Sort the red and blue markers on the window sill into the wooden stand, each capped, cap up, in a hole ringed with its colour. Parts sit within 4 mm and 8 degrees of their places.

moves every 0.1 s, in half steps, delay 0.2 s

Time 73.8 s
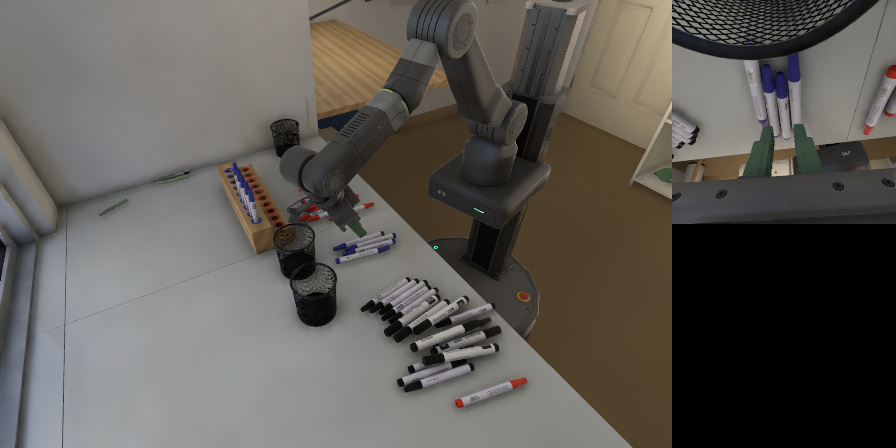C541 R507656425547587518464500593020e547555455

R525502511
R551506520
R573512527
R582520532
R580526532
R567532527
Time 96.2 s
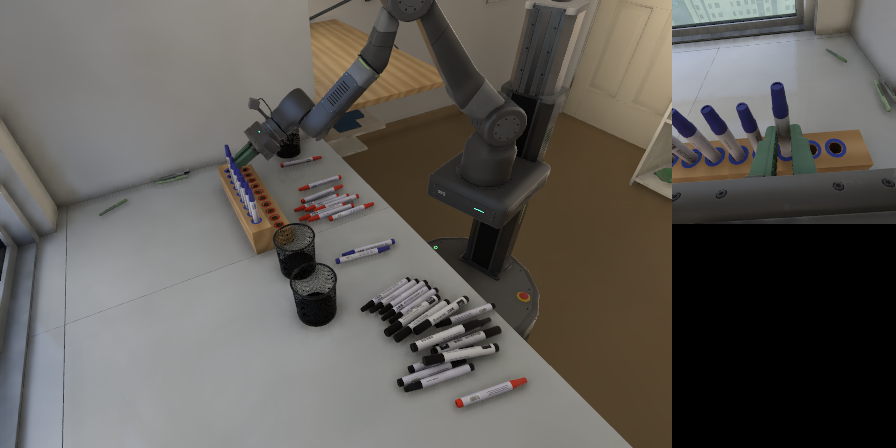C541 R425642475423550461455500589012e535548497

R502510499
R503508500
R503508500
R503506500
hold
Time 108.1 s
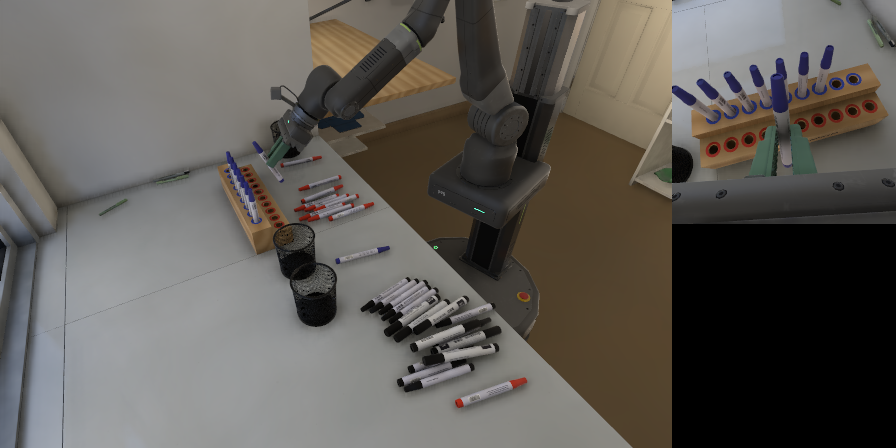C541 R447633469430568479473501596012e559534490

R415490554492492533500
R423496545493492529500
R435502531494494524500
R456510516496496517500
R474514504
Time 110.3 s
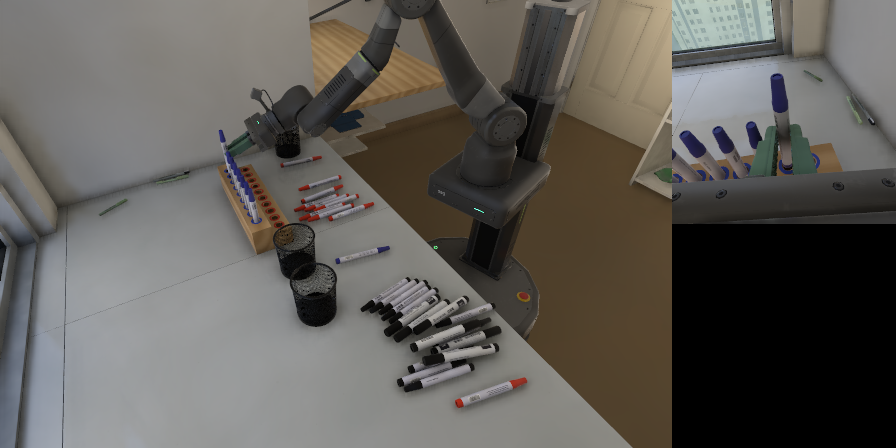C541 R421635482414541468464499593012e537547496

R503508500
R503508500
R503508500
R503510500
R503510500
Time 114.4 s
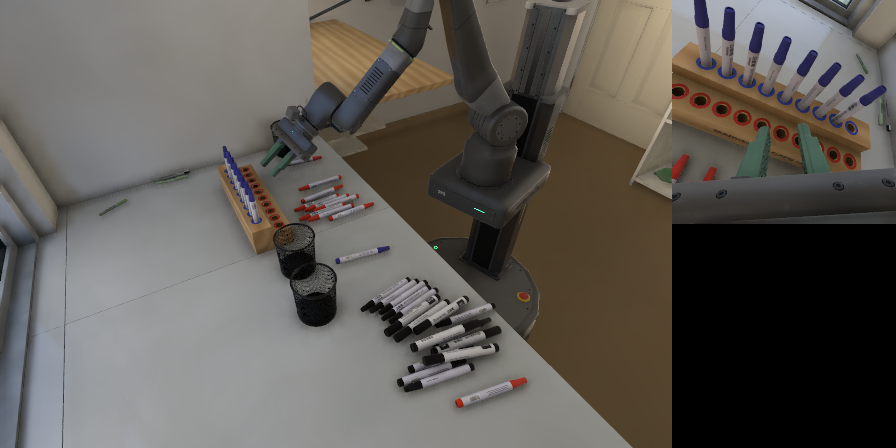C541 R452641469431563466431455557028e554536493

R554504465537468503500
R554504465535468504500
R552506466535468504500
R552506466535466504500
R550506466534466506500
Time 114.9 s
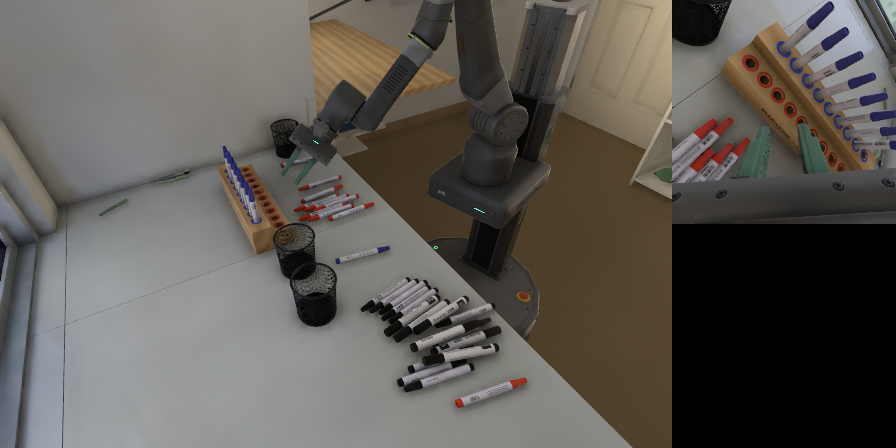C541 R467643459439573470421440515028e563532490

R551508467534466506500
R551506467532466507500
R548506467532466507500
R547508468533466508500
R548508467532466510500
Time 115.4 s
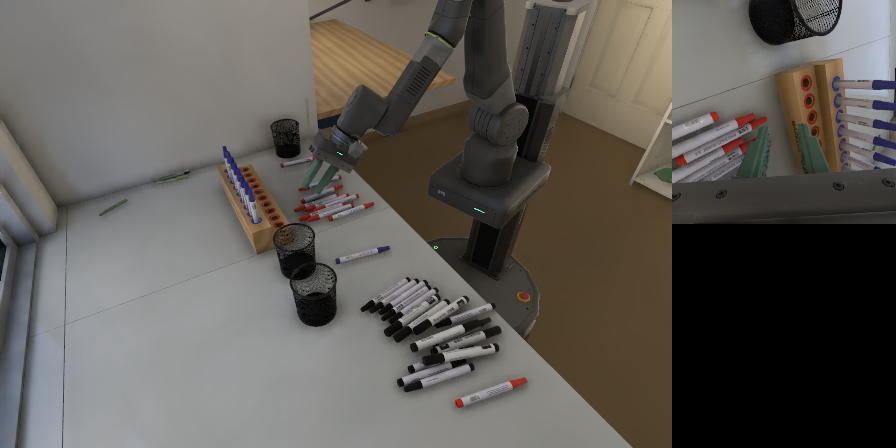C541 R481644449443579476430438465028e569530487

R548508467529464510500
R547508468529464510500
R545508470530464511500
R545508470530464511500
R545510470530464511500
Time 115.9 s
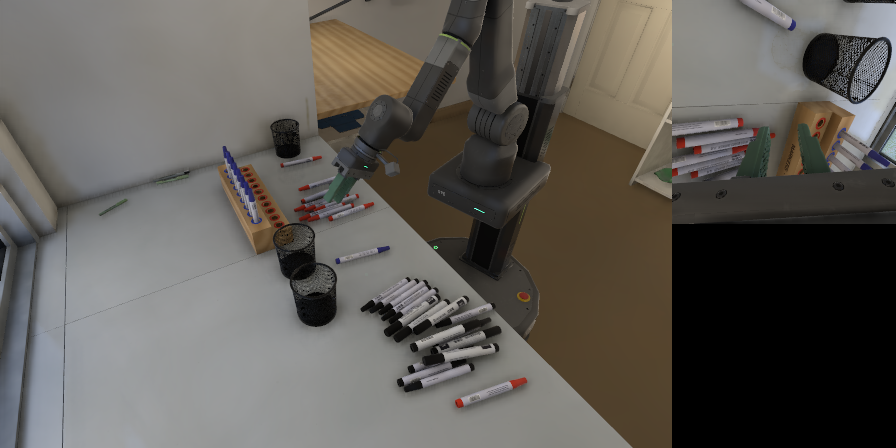C541 R493647441443580481451448430028e573530484

R544510468529464512500
R544510468529464512500
R544510468529464512500
R542512467527462514500
R541514468526462512500
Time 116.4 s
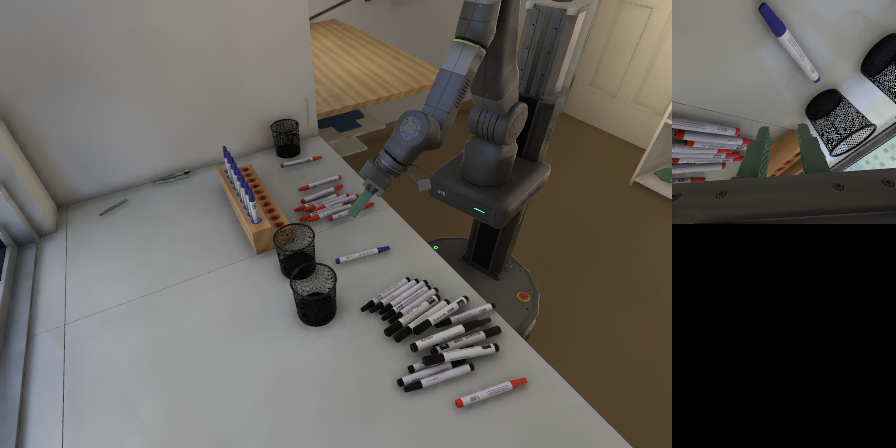C541 R505649432440578483485469406028e577530479

R539514469526464512500
R536516472523468512500
R527516477519474510500
R517516483514480507500
R511518488510488502500
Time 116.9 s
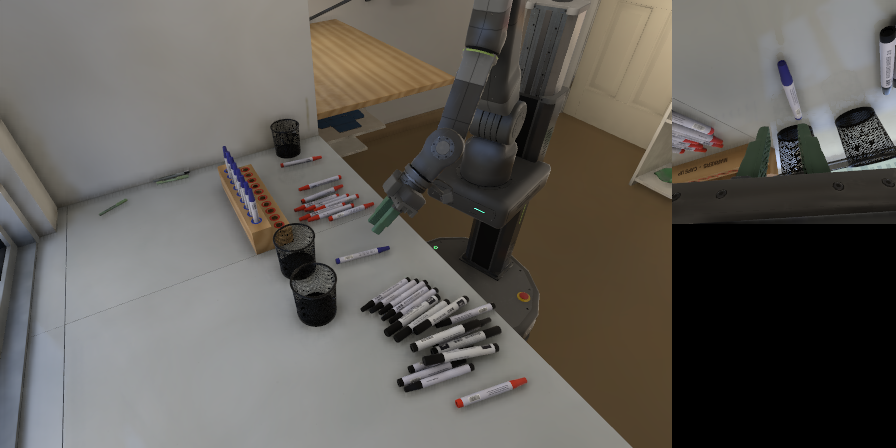C541 R516654422436574481522495403028e577532472

R505512496506494500500
R500506500
hold
hold
hold
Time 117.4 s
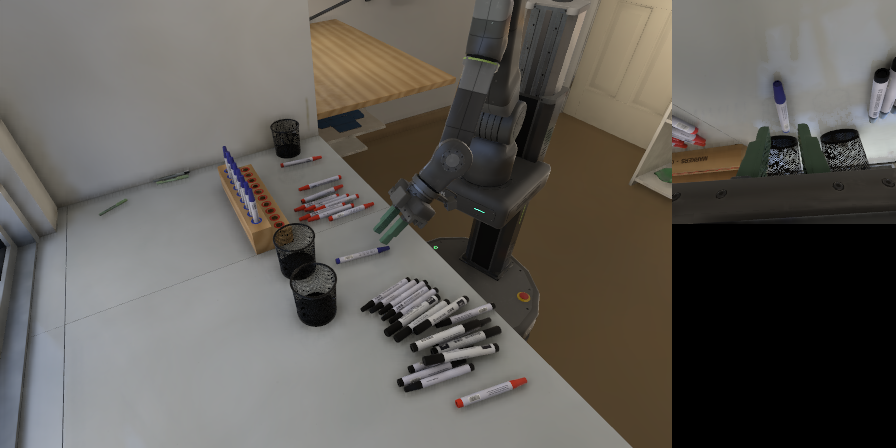C541 R517657421436575481528500404028e575534469

hold
hold
R498500501
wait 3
R486512499
R469526495500498500500
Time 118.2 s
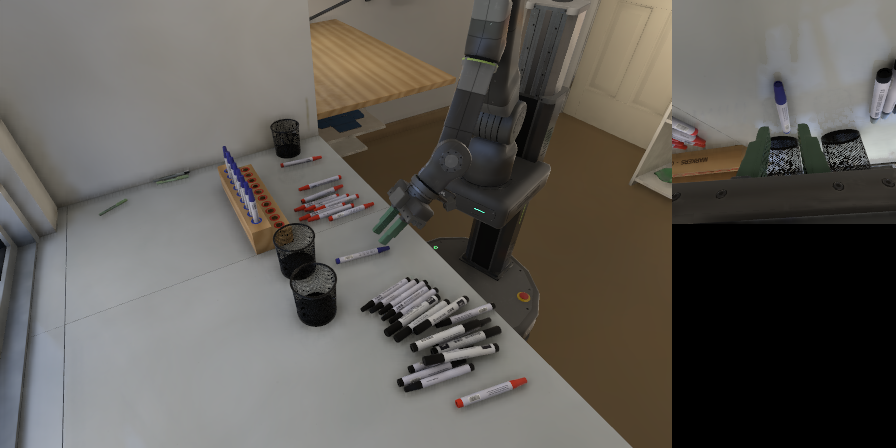C541 R517658421436574481528500404028e575534469

R464534491
R469534492498498501500
R479528494
R489520499
R494510500
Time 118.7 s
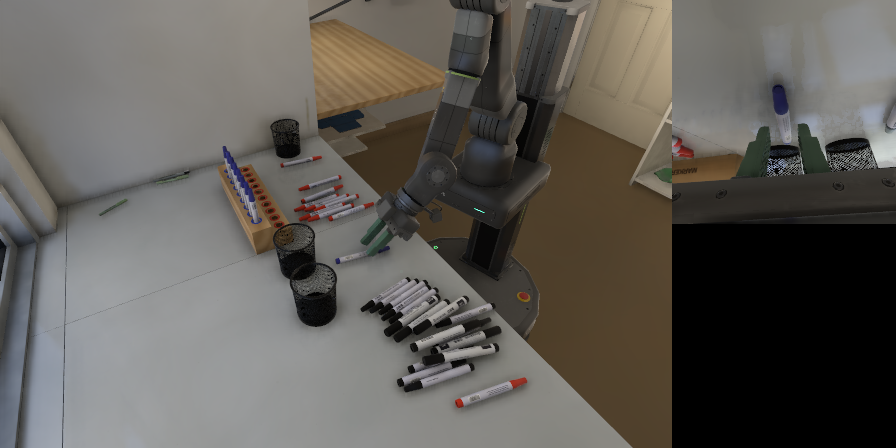C541 R509666419436574480530500405028e564540464

R500504500
hold
hold
R501498502500500500472
hold
hold
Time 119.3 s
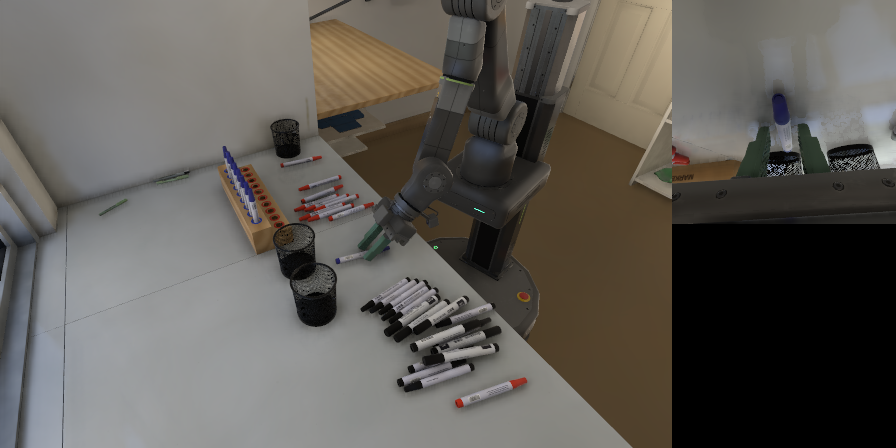C541 R508668418436574480530500405028e563541463

hold
hold
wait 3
R501484502
R500468503
R493458511490508498500
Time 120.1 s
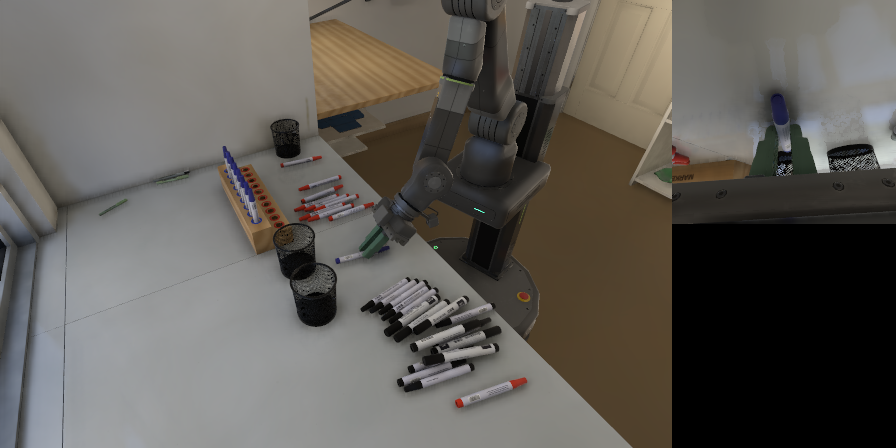C541 R508666418436574480530500405012e564540464

R484454519481518496500
R474460525475524489500
R469466529473526486500
R466470528473528486500
R466474528473528486500
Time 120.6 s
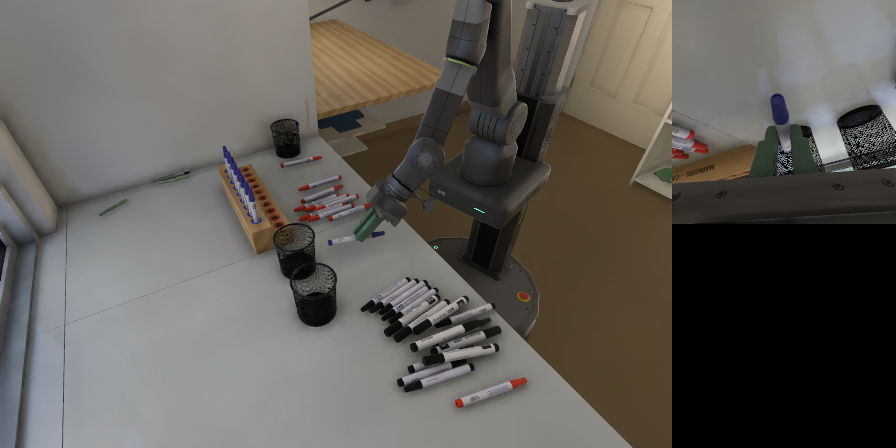C541 R503656423438575477513481403012e568534474

R468476530473528486500
R466476531473530486500
R463478531474530485500
R462480529474528485500
R463478531473528486500
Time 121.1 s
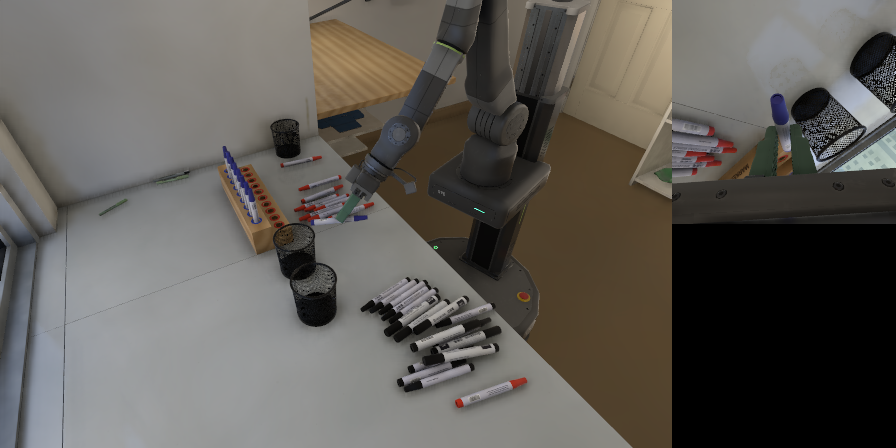C541 R493649432442577474482457412012e568532483

R462478532473528486500
R463480531476526487500
R464482528477526488500
R463482531476526487500
R460480536476528484500
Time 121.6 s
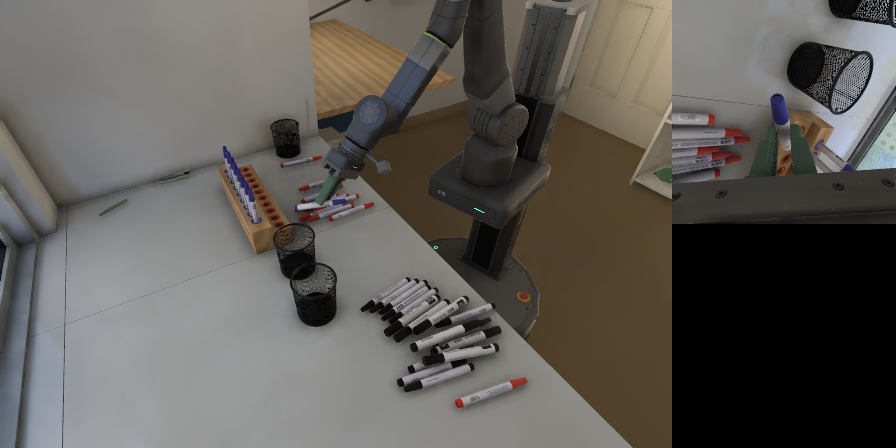C541 R482644440445578470454441433012e566531489

R459480538476528484500
R457482539473528484500
R456480537473528484500
R454480539474528485500
R454482542473528484500
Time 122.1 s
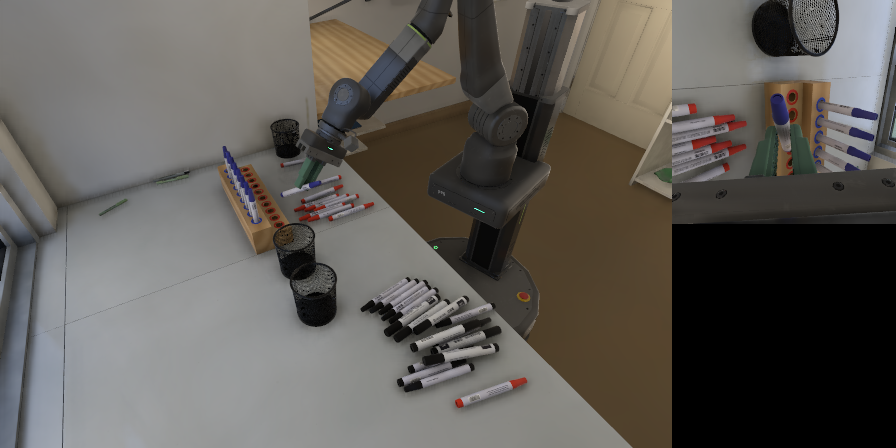C541 R468638451448578464429438468012e562532496

R454482542473526484500
R452482543473526484500
R451482544475526482500
R449484545475526482500
R448484547472526482500
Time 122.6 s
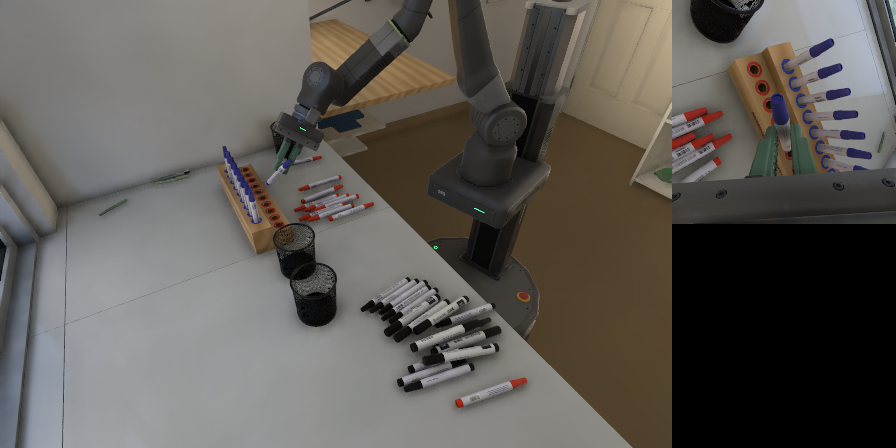C541 R456634462451576457416446500012e555535503

R448486547472526482500
R446486548473524481500
R445488549473524481500
R445490552472524479500
R442490552472522479500
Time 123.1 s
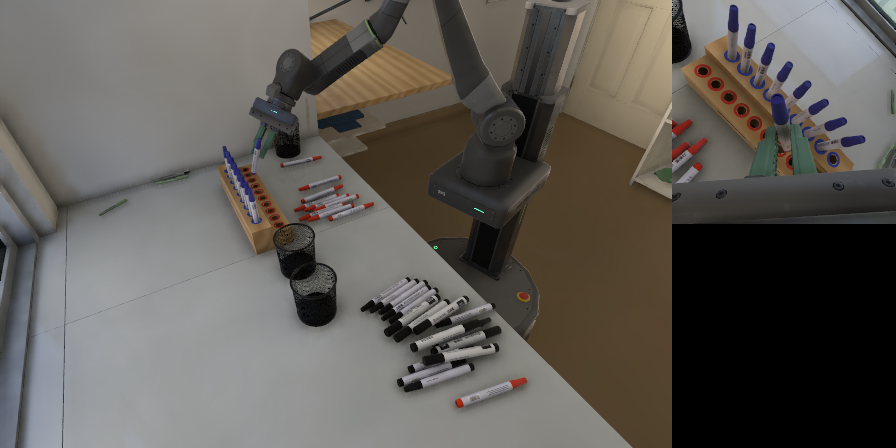C541 R440631475454573449412467533012e545541511

R436492551473522478500
R437498546475518479500
R442504536477514483500
R454508520485510489500
R470510505493504495500
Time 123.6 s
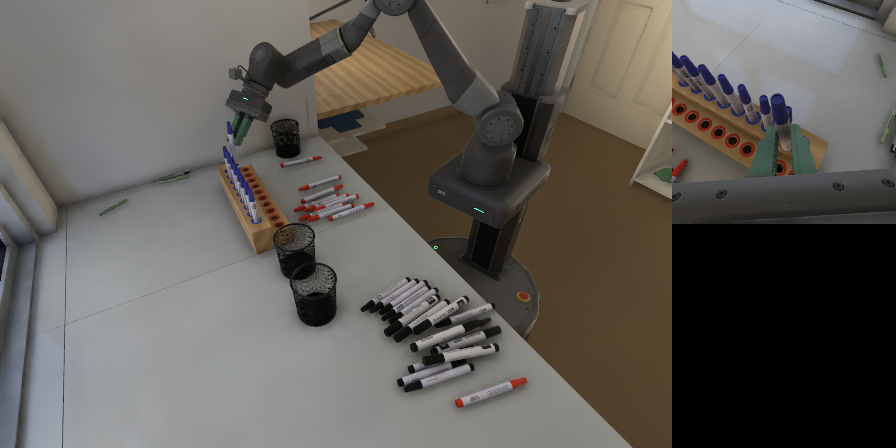C541 R423631489458568440416496554012e530553520

R486510496
R497508497
R502502499498500501500
hold
hold
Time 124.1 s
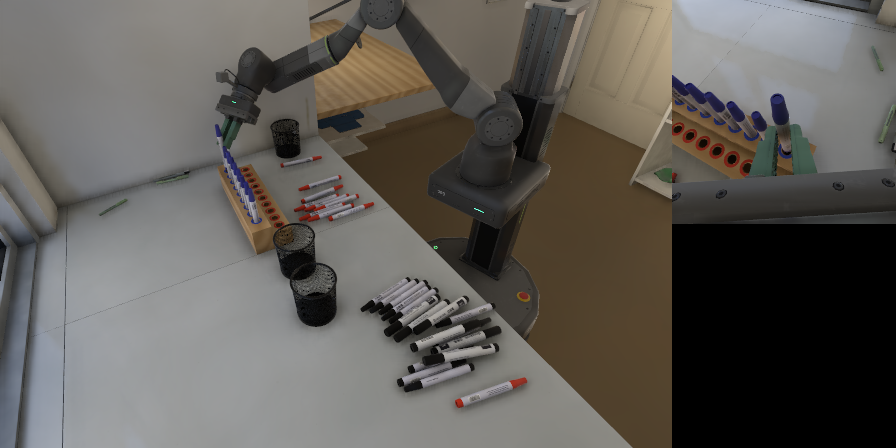C541 R418633489459567438417500556012e526558521

hold
hold
R504498499
R506498498
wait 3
R503498503
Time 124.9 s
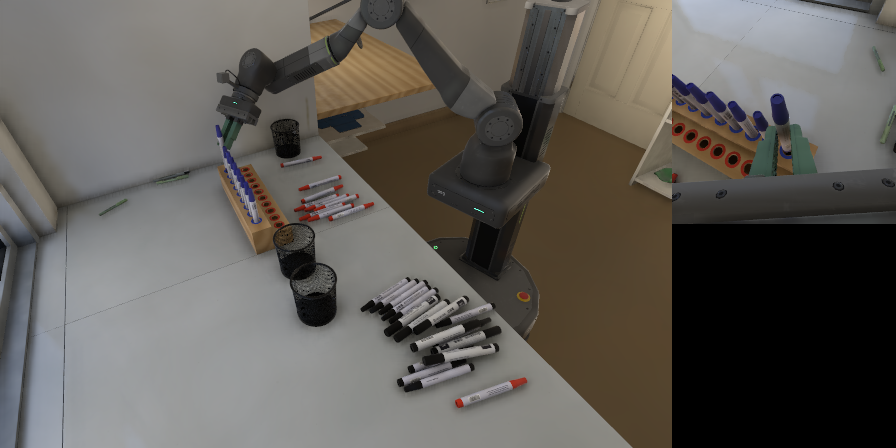C541 R418633489459567438417500556012e526558521

R503500503
R503504503
R504508502
R503510500
R503510500
R503510500
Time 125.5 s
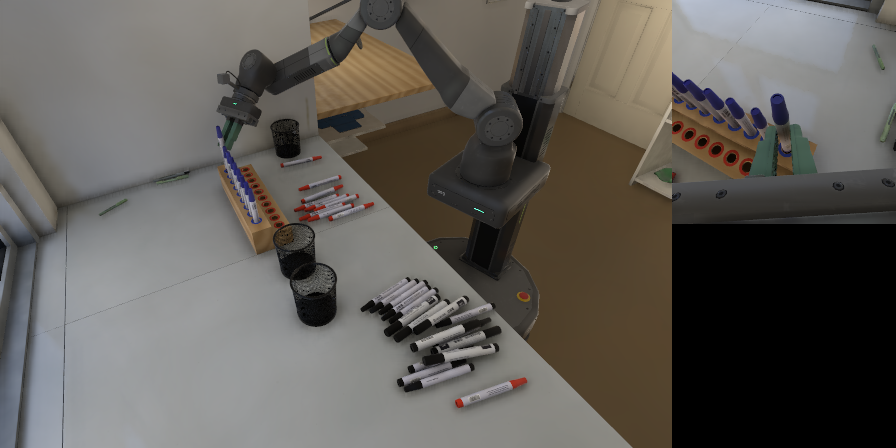C541 R418635489459567438417500556012e525558521

R503508500
R502508499
R503508497
R504508499
R503508500
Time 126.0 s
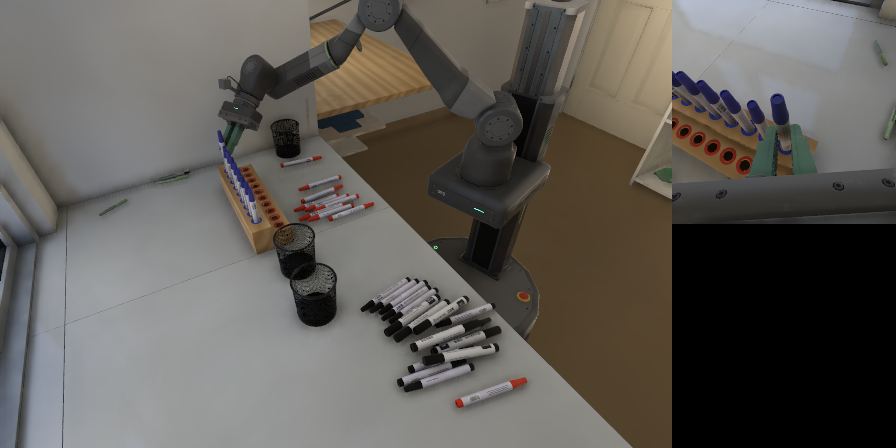C541 R418639489459567438417500556012e524560521

R503508500
R503508500
R503510500
R503510500
R503508500
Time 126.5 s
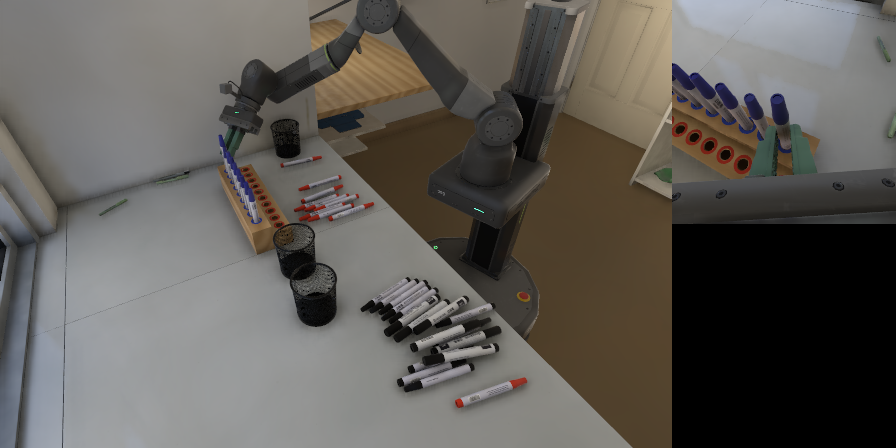C541 R418642489459567438417500556012e523561521

R503508500
R503510500
R503508500
R503504500
hold
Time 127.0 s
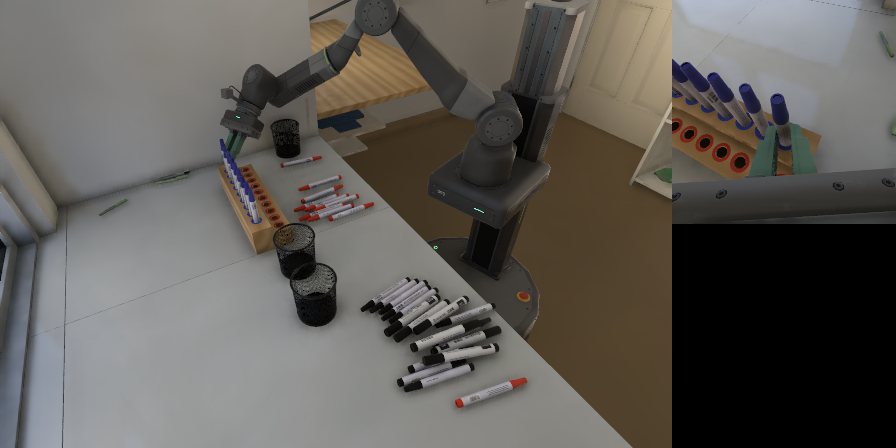C541 R418645489459567438417500556012e522562521

hold
R503496500500500500510
R503496500500500500508
hold
R503498500
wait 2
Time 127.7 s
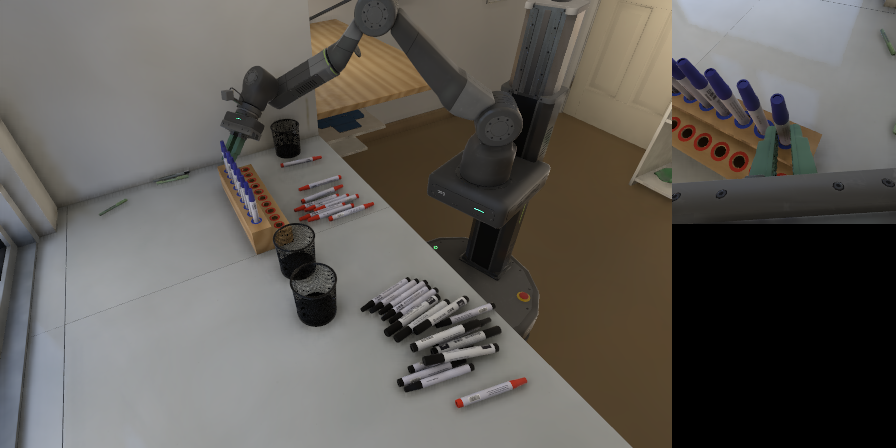C541 R419645489459567438417500556022e522562521

hold
hold
hold
R508482509
R514468517
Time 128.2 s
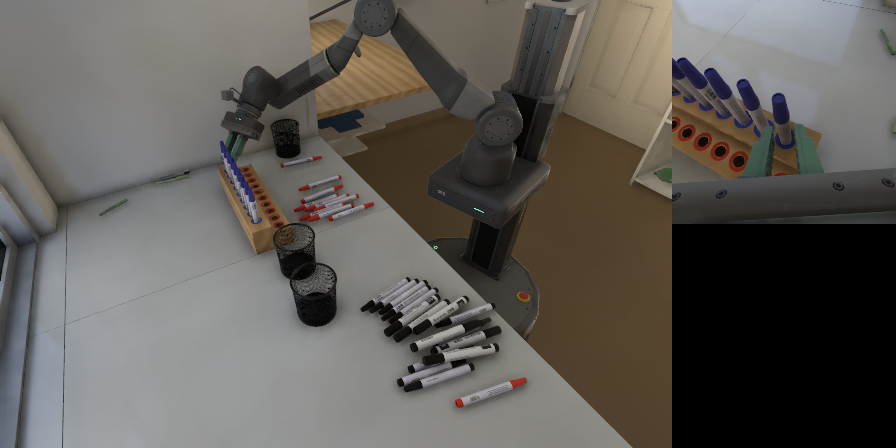C541 R419645489459567438417500556020e522562521

R525468523505494509500
R529478525510488518500
R532486525512486524500
R532492523514482525508
R532496520516482525500
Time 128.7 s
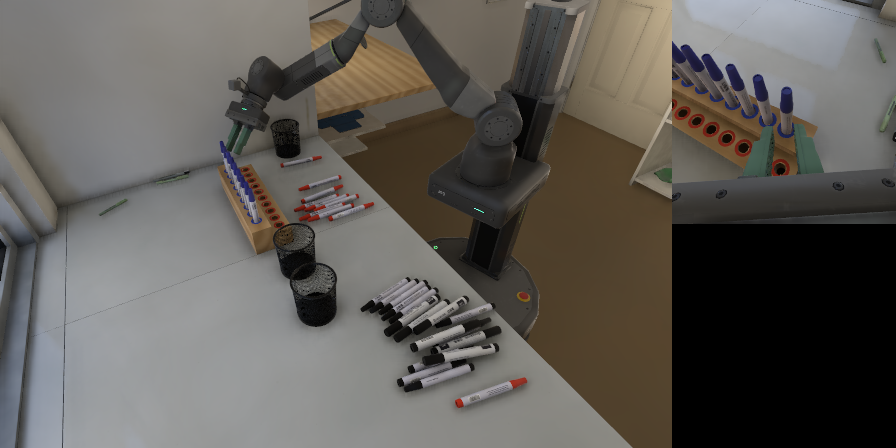C541 R424639495456566439414490551020e529555523

R530498519516482525500
R531500518518482524500
R531500518519482526500
R530500517519482526500
R530502517521482524500
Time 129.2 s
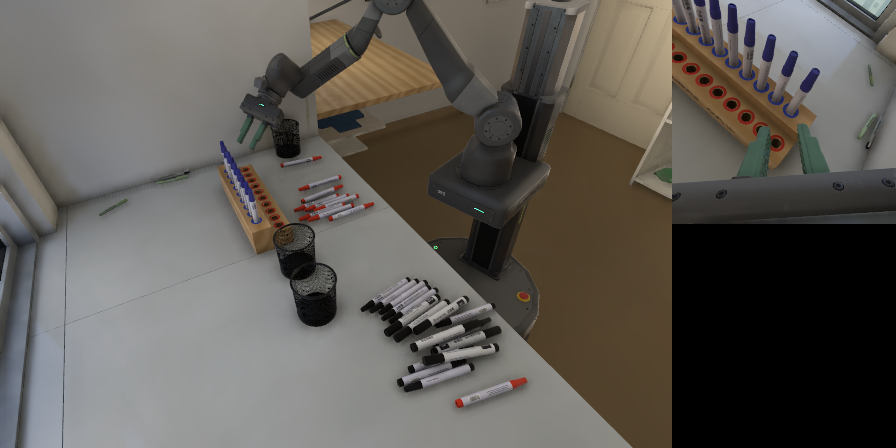C541 R433639501450564441413459529028e535549524

R530504517521482524500
R530502517521482524500
R530504517522482523500
R529504515525482523500
R529504515525484523500
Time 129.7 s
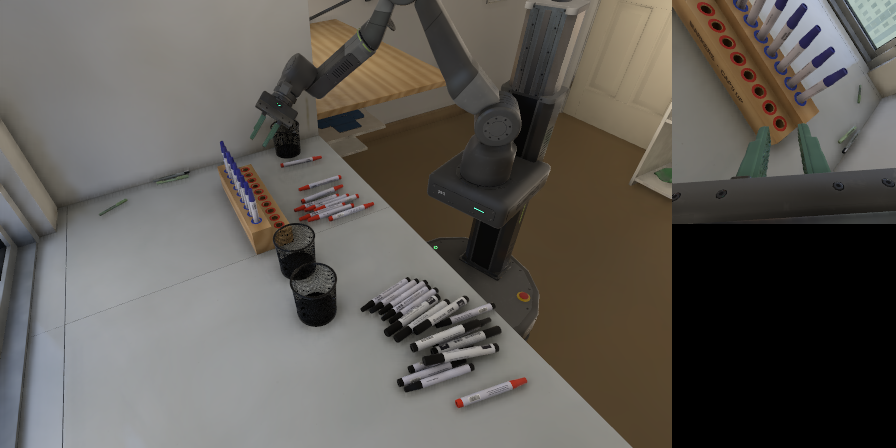C541 R440640505446563444422438507028e541545525

R529504515524484522500
R527504516525482521500
R527506516527482522500
R529506515527482522500
R527504514527482519500
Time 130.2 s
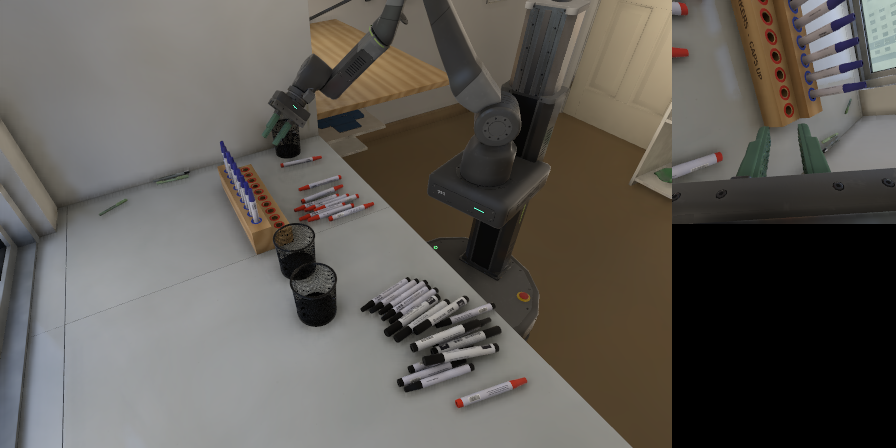C541 R447641510441563450438425478028e546542524

R527504516528482518500
R529508515528482518500
R527506514528482518500
R527506514530480517500
R527508514531480515500
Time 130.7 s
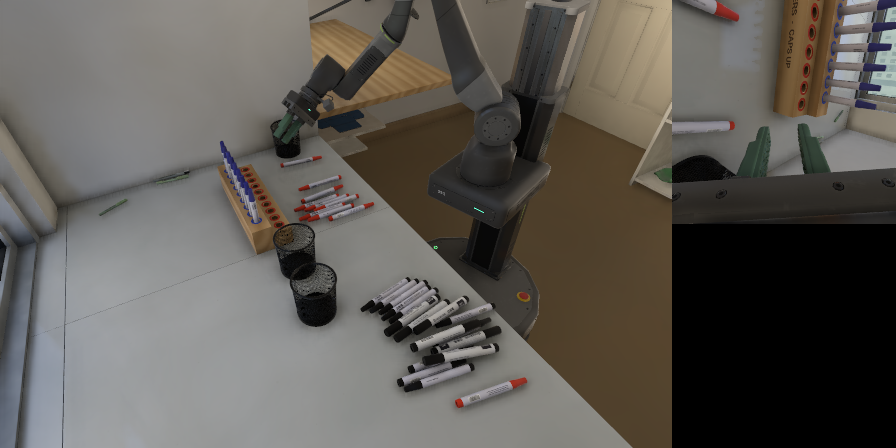C541 R454644514437564456458425449028e550539524

R526508515531480515500
R526508515531480515500
R527510514530480514500
R526510512532480513500
R526508515532480513500
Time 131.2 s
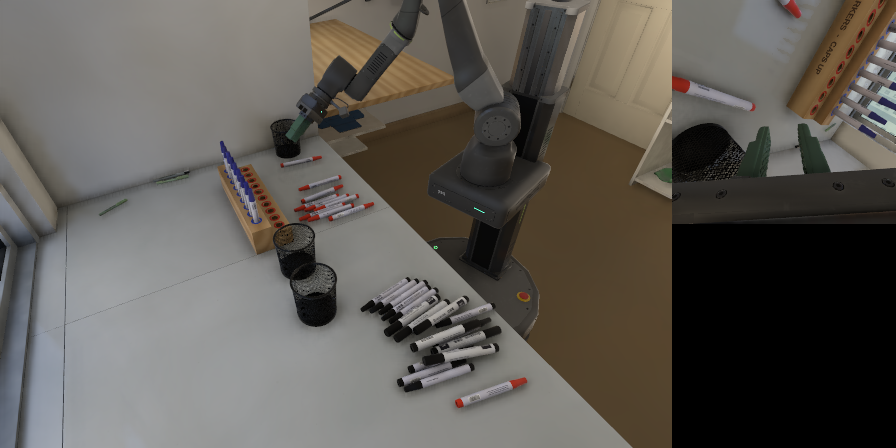C541 R461646519435567463482439423028e554536523

R527510514532478513500
R526512515532478510500
R524512513533478508500
R524512513533478508500
R525514511532476507500
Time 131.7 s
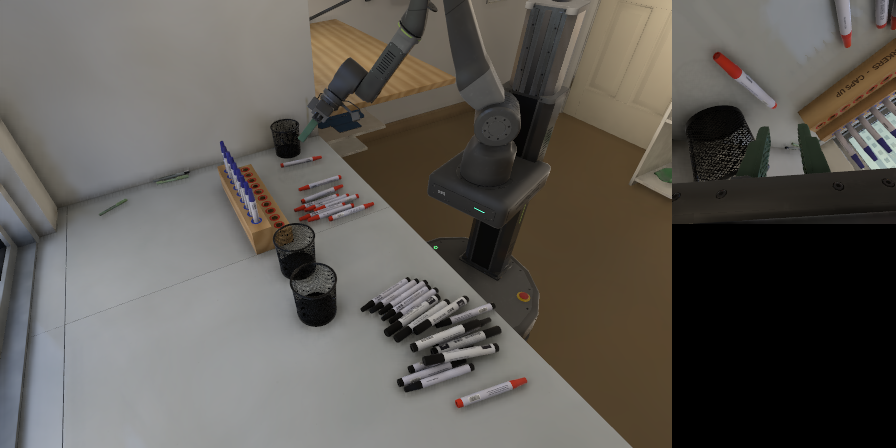C541 R468649523434569471505465407028e557535522

R523516512531476505500
R520516512528478505500
R515516508524482503500
R510518505517488501500
R504518502510492499500
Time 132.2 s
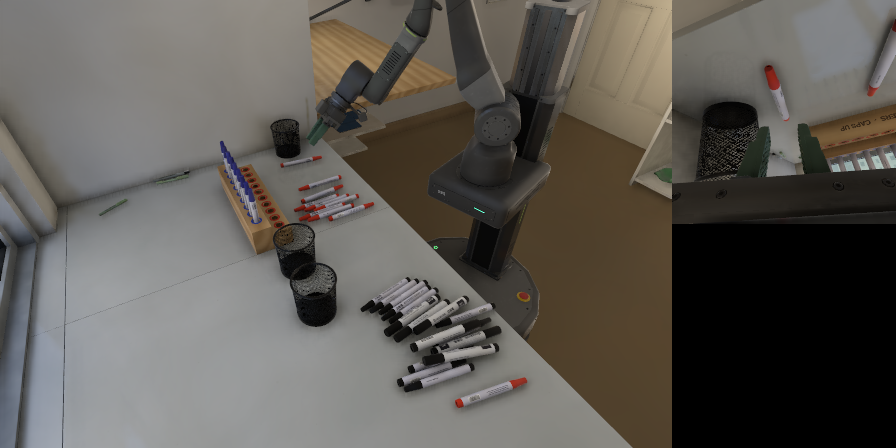C541 R474654527436573478528496404028e557535522

R502512499
R502506499
R502502499500500500500
hold
hold
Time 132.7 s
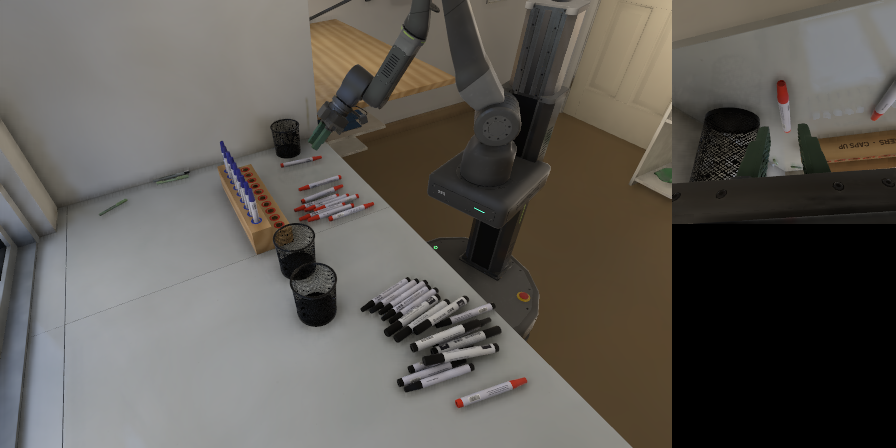C541 R474657527437575478532500405028e555536522

hold
hold
hold
R500500500
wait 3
R488512492
R473526486
R466534484
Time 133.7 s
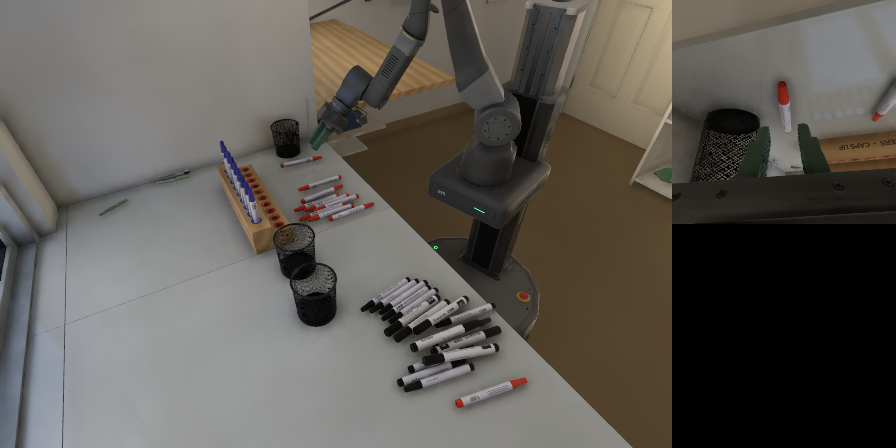C541 R473658527437575478532500405028e553537522

R470534486
R478528490
R489520493
R496510498
R500504500
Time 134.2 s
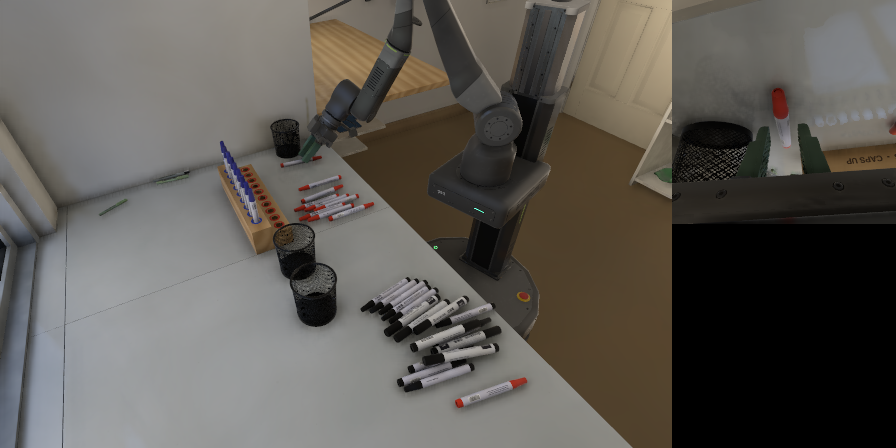C541 R466667524437575478532500405028e542543520

hold
hold
R502498499501500502472
hold
hold
hold
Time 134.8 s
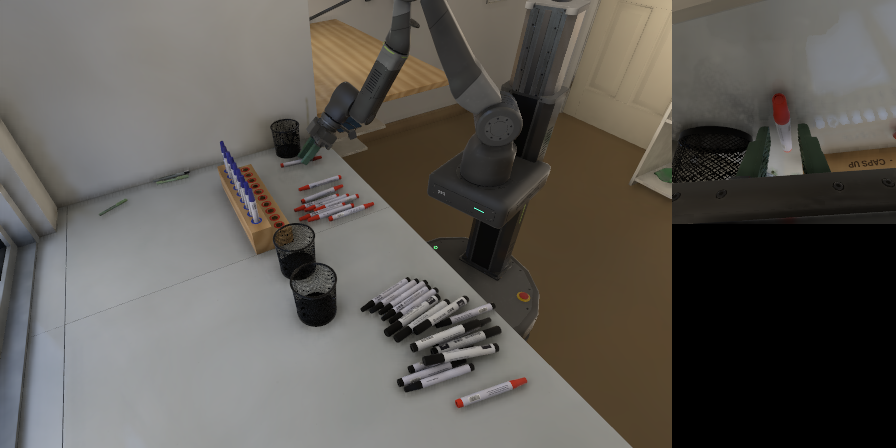C541 R466668524437574479532500405028e542544520

hold
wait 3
R502486499
R503470497497500500500
R507460486492506499500
R506456474483512499500
